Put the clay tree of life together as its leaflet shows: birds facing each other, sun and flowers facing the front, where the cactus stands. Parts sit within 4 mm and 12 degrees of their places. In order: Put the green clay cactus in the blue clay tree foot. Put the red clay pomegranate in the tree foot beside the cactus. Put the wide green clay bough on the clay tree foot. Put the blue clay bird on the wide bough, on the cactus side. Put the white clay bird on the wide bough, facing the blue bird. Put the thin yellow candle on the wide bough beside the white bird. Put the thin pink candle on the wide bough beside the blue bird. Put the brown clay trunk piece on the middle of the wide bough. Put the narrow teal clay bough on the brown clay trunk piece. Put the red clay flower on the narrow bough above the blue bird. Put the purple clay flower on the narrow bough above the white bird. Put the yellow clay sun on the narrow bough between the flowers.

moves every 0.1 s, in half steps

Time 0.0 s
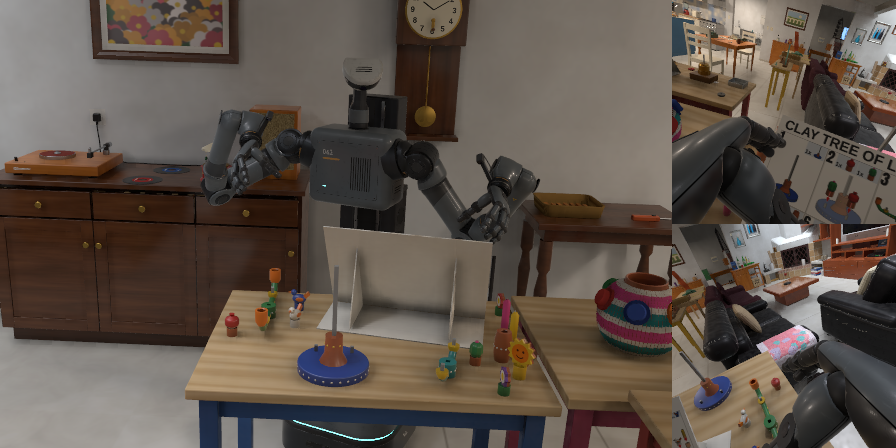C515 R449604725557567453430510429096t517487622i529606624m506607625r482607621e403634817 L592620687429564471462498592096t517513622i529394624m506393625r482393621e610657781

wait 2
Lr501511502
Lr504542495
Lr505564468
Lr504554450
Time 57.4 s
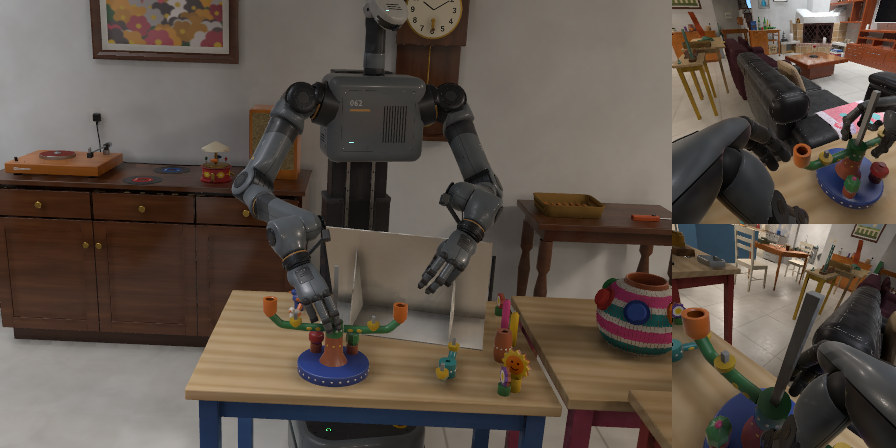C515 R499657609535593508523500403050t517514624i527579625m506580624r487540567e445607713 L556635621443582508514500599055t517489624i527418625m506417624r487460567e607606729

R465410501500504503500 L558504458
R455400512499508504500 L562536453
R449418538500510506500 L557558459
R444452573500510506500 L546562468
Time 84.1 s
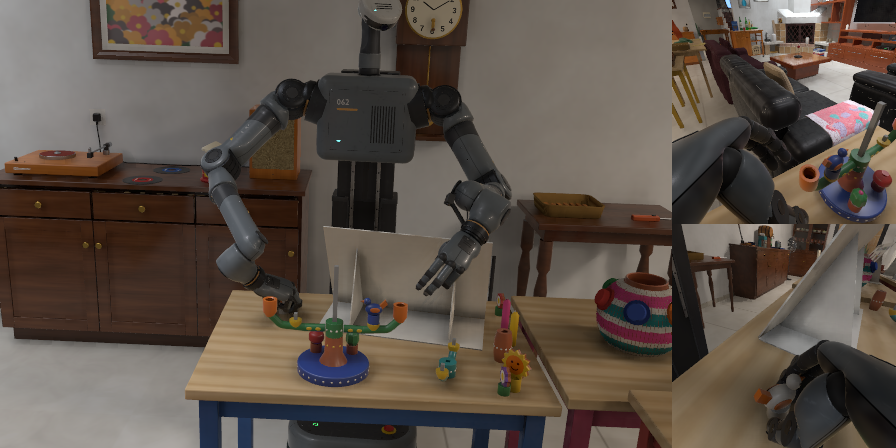C515 R468683687504587549600497497028t517526623i526572625m506570624r486542557e420597732 L553632612445582514525499597055t517489624i527418625m506417624r487460567e609604715

Rt500493501i500503500m500506500r500498508
Rt500488501i501509500m500511500
Rt500486500i501513500m500513500r500500505
Rt500489500m500510500
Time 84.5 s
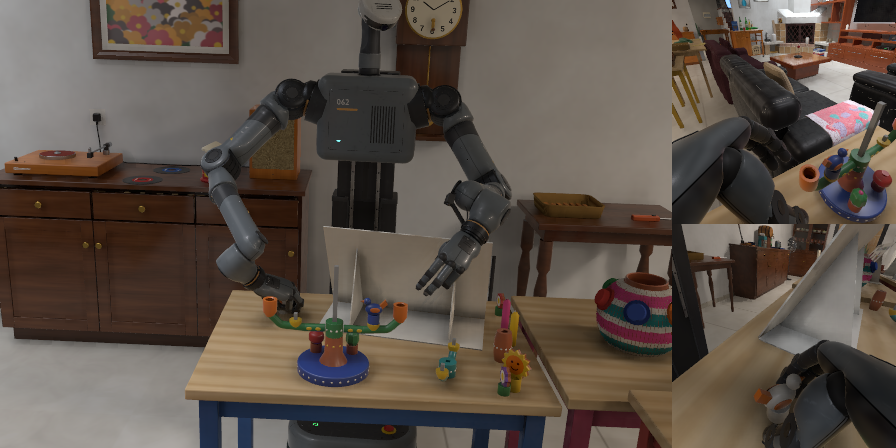C515 R468683687504587549600497497047t517516624i526579625m506579624r487540565e420597732 L553632612445582514525499597055t517489624i527418625m506417624r487460567e609604715

Rr500500502
hold
hold
hold
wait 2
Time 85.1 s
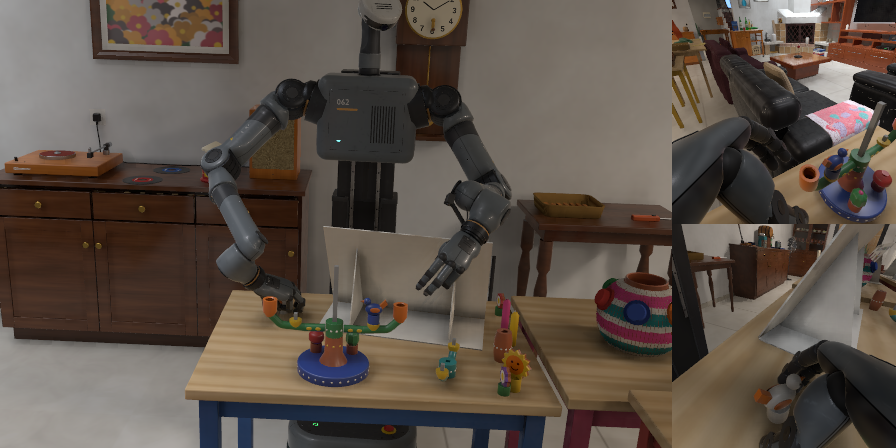C515 R468683687504587549600497497059t517509624i527584625m506584624r487540567e420597732 L553632612445582514525499597055t517489624i527418625m506417624r487460567e609604715

R500486494
R500468487
R500444476
R498428469500502500500
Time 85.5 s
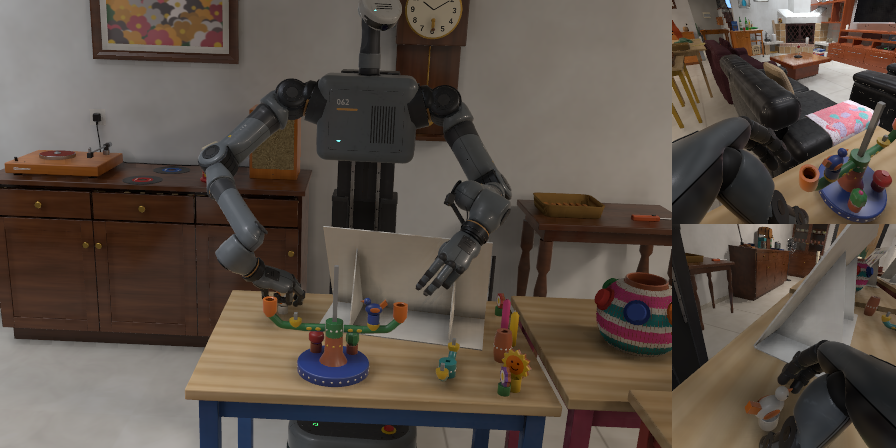C515 R468674683504587549600497497059t517509624i527584625m506584624r487540567e419595731 L553632612445582514525499597055t517489624i527418625m506417624r487460567e609604715

R498430469498514499500
R495442472500528500500m500499500
R493454478500542500500
R490462478497550500500t500501500i500499500
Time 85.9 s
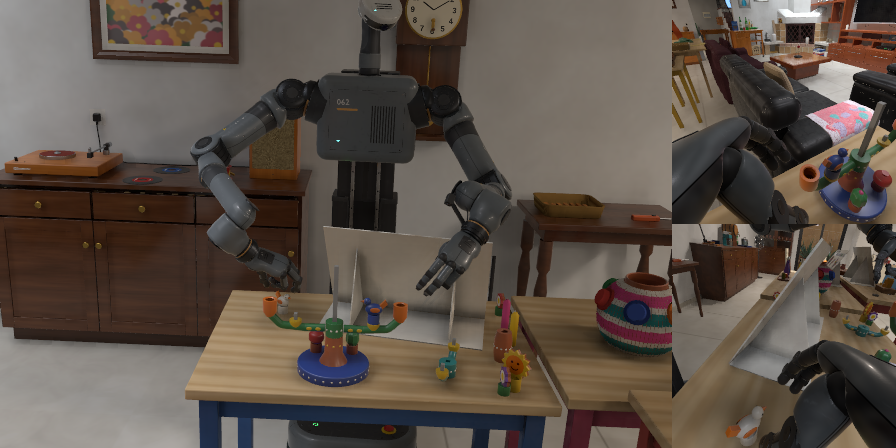C515 R467663677515588546596498474058t517509624i527584625m506584624r487540567e413590735 L553632612445582515525499597055t517489624i527418625m506417624r487460567e609604715

R489468480497556500500e460472550
R489468480497556500500
R486466483499556502500
R484468488499556502500t500501500
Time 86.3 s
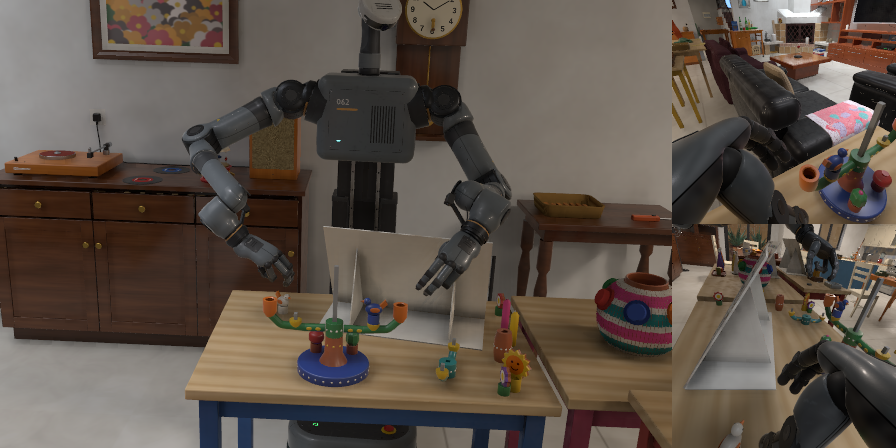C515 R465655672530589535578498437057t517510624i527583625m506584624r487540567e405583746 L553632612445582515525499597055t517489624i527418625m506417624r487460567e609604715

R482472500499556502500i500499500m500499500
R481476513499556502500m500500501
R483486525499556502500t500504500i500498500m500498500r500500499
R486498535499554502500t500501500i500499500r500499500
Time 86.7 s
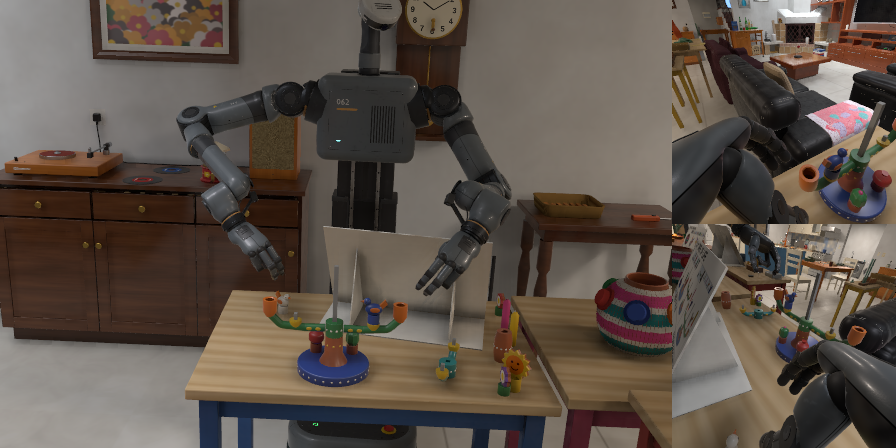C515 R461651675540590519545499411054t517512624i527582625m506583625r487540566e398572759 L553632612445582515525499597055t517489624i527418625m506417624r487460567e609604715

R491506537499548502500t500504500i500498500m500498499r500500499
R501508535500542500500t500499500i500501500r500500501e502510568
R504510535500542500500i500499500e521560595
R500514537500550500500t500499500i500501500m500500501e547596623
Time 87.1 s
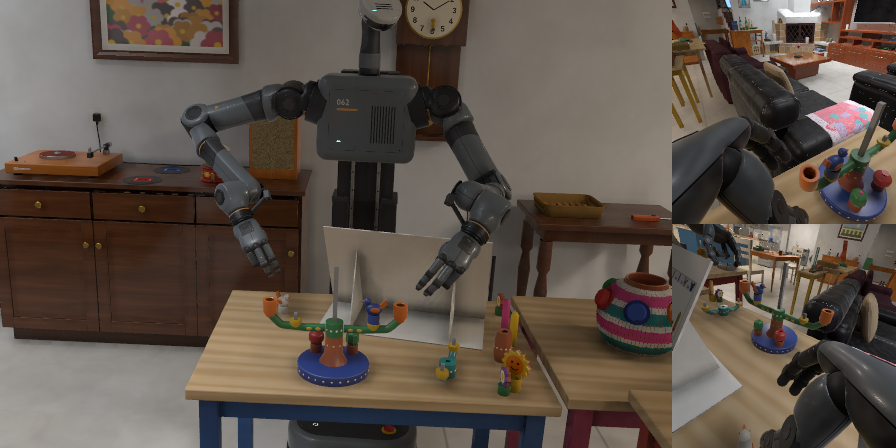C515 R461653682543590505515499401053t517512624i527581625m506581624r487540567e398573774 L553633612445582515525499597055t517489624i527418625m506417624r487460567e609605715

R494518540500556503500i500499500e577610638
R493520542500558503500
R494522540502558504500t500501500m500499500
R496526539502558504500
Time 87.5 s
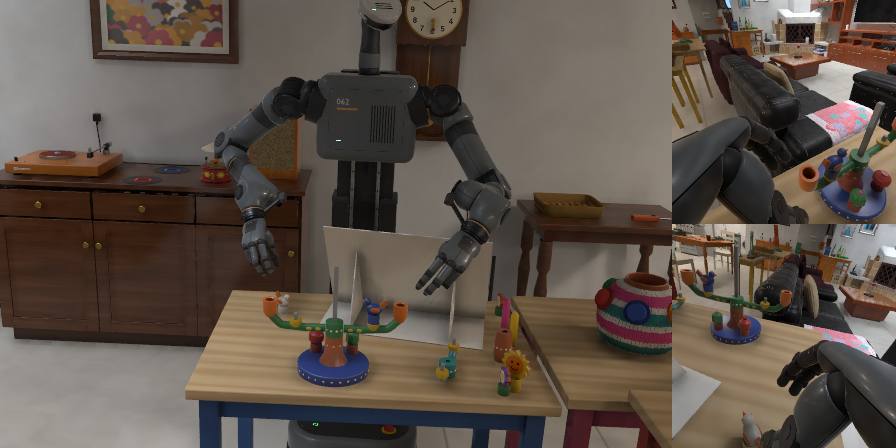C515 R460656690540591488473499404052t517512624i527581625m506581625r487540567e418594801 L553632612445582514525499597055t517489624i527418625m506417624r487460567e609604715

R500526537503558503500i500499500
R503530537503558503500
R504530532503554503500t500501500m500499500e651538546
R507530525504548501500e629526525
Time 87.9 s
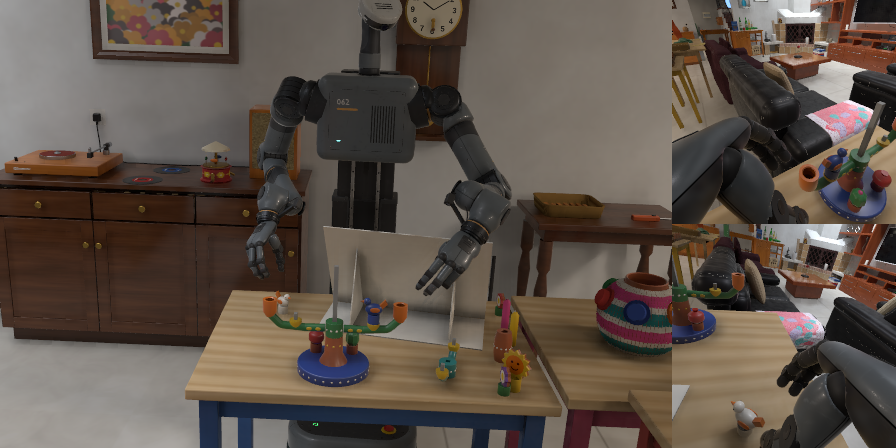C515 R461661697531591474438499422051t517513624i527580625m506580625r487540567e449605816 L553632612445582515525499597055t517489624i527418625m506417624r487460567e608604715

R508526515504536501500e598516508
R505516504e554508499
Re517504499
hold
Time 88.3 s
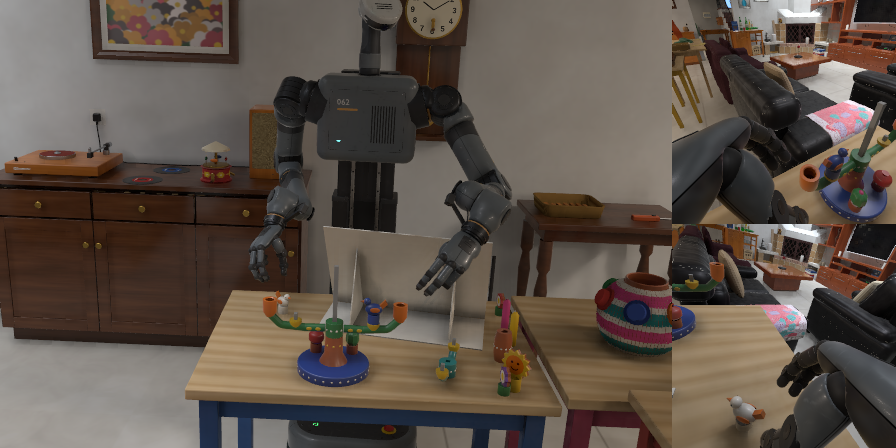C515 R461664697528592472429500429050t517514624i527580625m506580625r487540567e462607817 L553633612445582514525499597055t517489624i527418625m506417624r487460567e609604715

hold
R508512494
R513526485m500499500
R518538476i500499500e495520472
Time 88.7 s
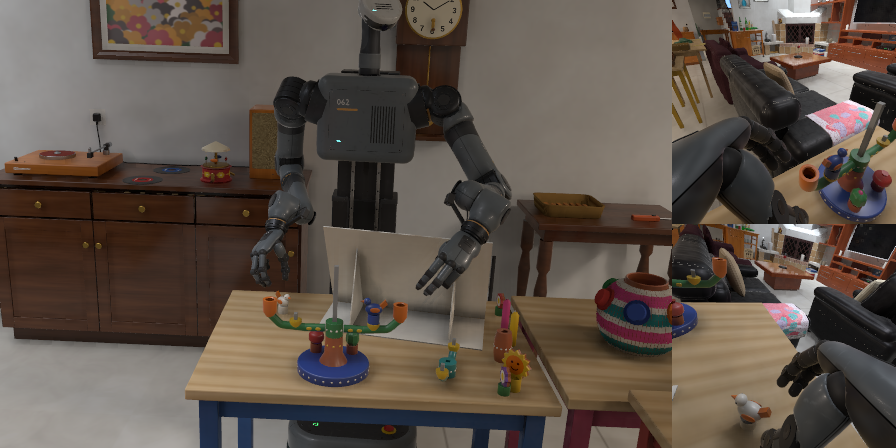C515 R463667695528592472429500429050t517514624i527580625m506580625r487540567e463609815 L553632612445582514525499597055t517489624i527418625m506417624r487460567e609605715

R519544474t500502500i500497500m500497500e482520469
R517542478t500504500i500498500r500500499e491520471
R516536482t500511499i500495500m500495499r500500497e502518476
R517530483t500504500i500497500m500497500r500500499e496514478
